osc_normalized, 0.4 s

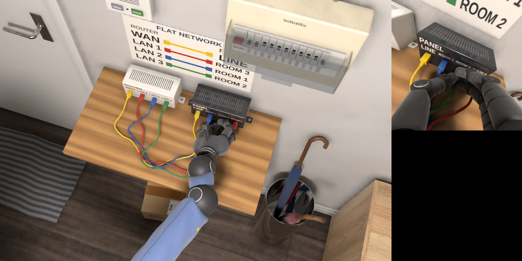R 658 -840 49, 77 -23 -59, -9 -96 27, 0, tips 0 -10 175, 15 6 176, -15 12 178. Base. Camera 34 -766 1432, 40 0 -91, 0 -100 0

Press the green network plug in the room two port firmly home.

[0.002, 0.001, 0.001, 0.000, 0.000, 0.000, 0.86, 0.000, -0.021, 0.005, 0.000, 0.017, 0.003, 0.000, 0.013, 0.003, 0.000, 0.000, 0.000]
